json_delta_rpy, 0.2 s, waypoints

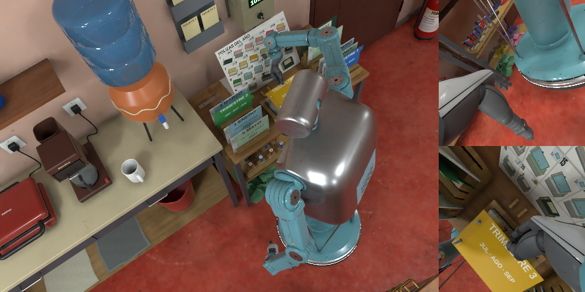R 403 -397 832, -79 40 -47, 49 -6 -87, 0, tips 18 53 117, 21 64 127, 4 61 126. L 104 322 407, -8 12 -99, -57 81 14, 96, tips 15 12 123, 21 -106 124, 4 -106 125. Base. Camera -131 630 2327, 37 -33 -87, -85 -51 -17

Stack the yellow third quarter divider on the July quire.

{"right": {"position": {"x": -0.1, "y": -0.1, "z": -16.0}, "rotation": {"roll": 0.0, "pitch": 0.0, "yaw": 0.5}, "thumb": {"thumb_x": 1.0, "thumb_y": 7.8, "thumb_z": -4.8}, "index": {"index_x": -0.3, "index_y": -6.1, "index_z": -1.5}, "middle": {"middle_x": 0.4, "middle_y": -3.7, "middle_z": -1.2}}, "left": {"position": {"x": 0.3, "y": 0.1, "z": 0.0}, "thumb": {"thumb_x": 0.0, "thumb_y": -0.1, "thumb_z": 0.0}}, "base": {"forward": 0.1, "left": -0.1, "turn_left": 0.0}}
